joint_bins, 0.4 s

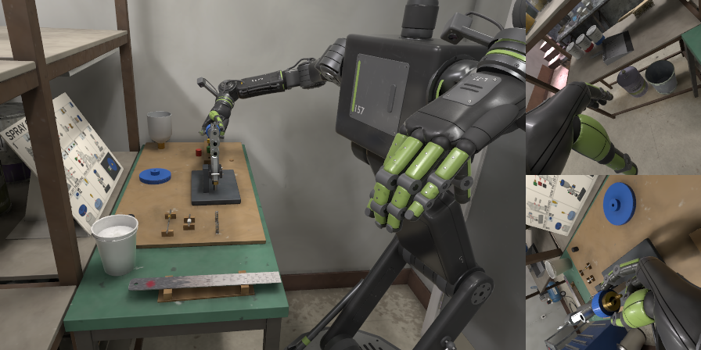R joints 127 114 -137 83 -41 74 -133, 320 -469 176, 23 97 1, 50 -11 -86, 11, tips -4 29 124, 33 64 125, 7 44 69, -10 42 62, -22 41 56. L joints 53 111 -31 130 98 -67 30, 332 385 352, 0 0 -100, -100 0 0, 96, tips 15 12 123, 21 -106 124, 4 -106 125, -13 -107 122, -28 -104 102. Torso joints 454. Base. Camera 637 653 534, -37 -84 -40, -92 39 4

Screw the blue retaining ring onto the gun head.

128 128 128 128 128 128 128 6 134 125 127 124 131 128 128 128 128 128 128 128 128 128 128 128 128 128 128 128 128 128 255 128 128 128 128 128 128 128 128 128 128 128 128 128 128 128 128 128 128 128
